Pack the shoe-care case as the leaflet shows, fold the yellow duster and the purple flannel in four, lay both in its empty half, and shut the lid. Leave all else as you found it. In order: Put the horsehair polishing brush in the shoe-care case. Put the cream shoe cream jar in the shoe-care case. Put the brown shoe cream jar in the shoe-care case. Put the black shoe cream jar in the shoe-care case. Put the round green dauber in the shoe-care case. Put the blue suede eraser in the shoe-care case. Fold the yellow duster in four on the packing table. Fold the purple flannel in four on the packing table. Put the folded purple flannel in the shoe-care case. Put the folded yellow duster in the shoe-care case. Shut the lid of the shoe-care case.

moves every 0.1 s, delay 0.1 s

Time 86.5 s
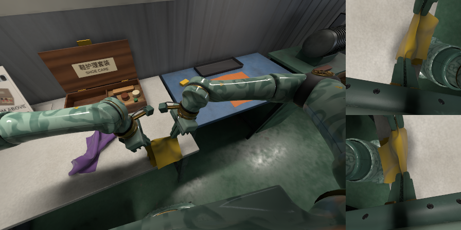C552 R500616317467593486463501593003e589555314 L477617309530595511536499407002e393557276 E488552

R487524532 L487524532
R488524532 L487524532
R488524532 L487524531
R489522528 L489521527
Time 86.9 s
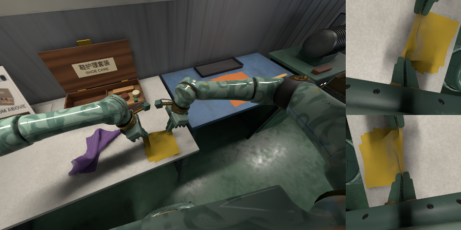C552 R495627331467593486463501593003e580560316 L472628322530595511537499407002e396562276 E488552

R491517522 L491516521
R494510515 L495510513
L498504506
hold
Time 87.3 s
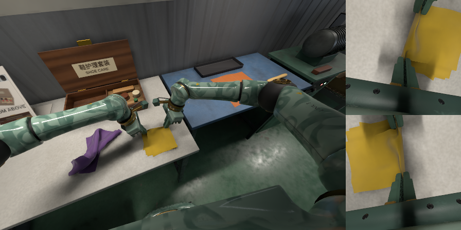C552 R492632337467593487463500593003e575562316 L469633329530595511537499407002e398565277 E488552

hold
hold
R498499503499500500513 L498498503500500500514
R496496508 L497496508
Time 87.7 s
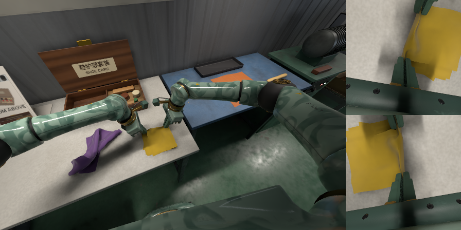C552 R492632338467593486463500593003e574562316 L469632329530595512537500407008e398565277 E488552

R494491514 L495490514
R494484517 L494482516
R495470513 L494469513
R497460507 L497459506
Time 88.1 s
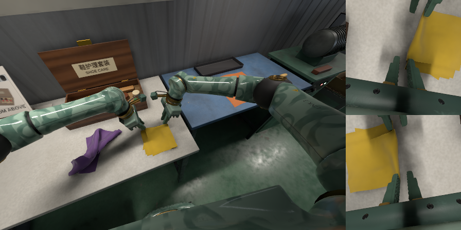C552 R490625344467593486463501593016e571558318 L467625335530595511537500407016e398561279 E488552

R499462503 L499462502
R500473500 L501473500
R500486500 L501487500
L500495500
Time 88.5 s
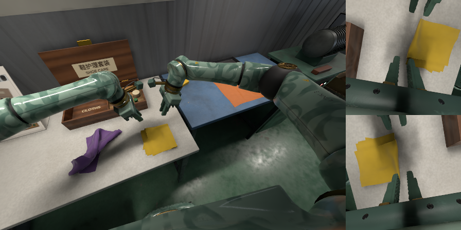C552 R490613345467593486463501593016e572552320 L466613336530595512537500407016e397554280 E488552

hold
R500499499
B500500501
B500503509
B500509524
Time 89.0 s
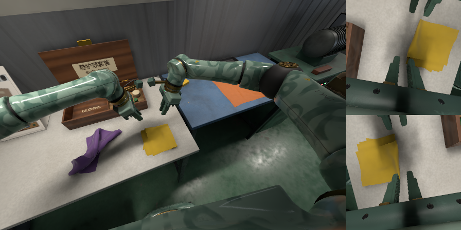C552 R489613345466593486463501593016e571552319 L466613336530595511537500407016e396554280 E488552

B499516542
B499521556
B499525564
B499526568
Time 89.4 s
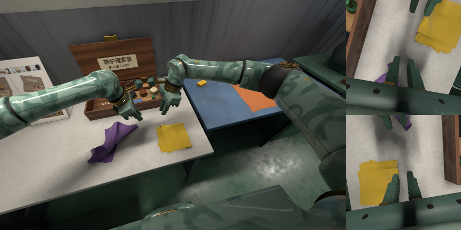C552 R490613344466593486463501593016e572552319 L466613336530595512537500407016e397554280 E488552

B498525566
B499522558
B500517545
B500511529
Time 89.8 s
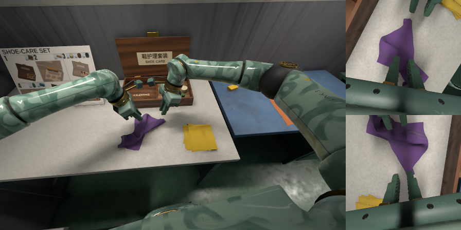C551 R490613345467593486463501593016e572552320 L466613336531595512537500407016e398554280 E488552

hold
hold
hold
hold
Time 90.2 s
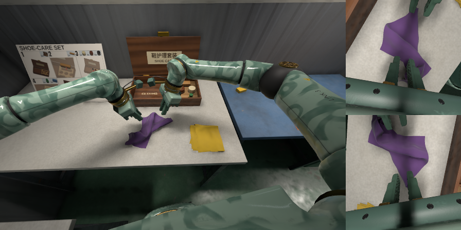C552 R490613345467593486463501593016e571552320 L466613336530595512537500407016e397554280 E488552

hold
hold
hold
R501500500500503499518 L501501509500502502518
